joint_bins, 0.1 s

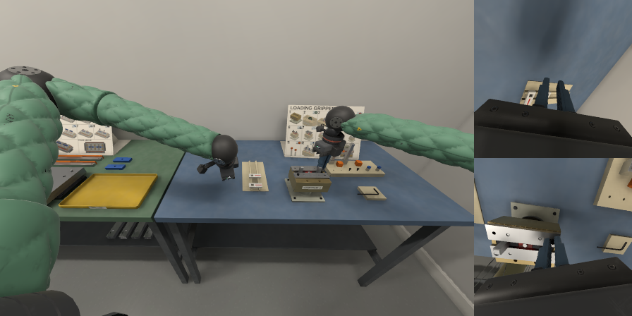R joints 91 49 -89 109 -89 92 -153, 744 -211 129, 0 -1 -100, 56 -83 1, 9. L joints 112 48 -118 137 62 -78 -153, 627 173 114, 49 11 -87, 79 38 49, 15. Torso joints 623. Base. Camera 149 20 548, 79 19 -58, 23 -97 0

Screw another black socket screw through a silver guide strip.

128 128 128 128 128 128 135 0 128 128 128 128 128 128 128 36 128 128 128 128
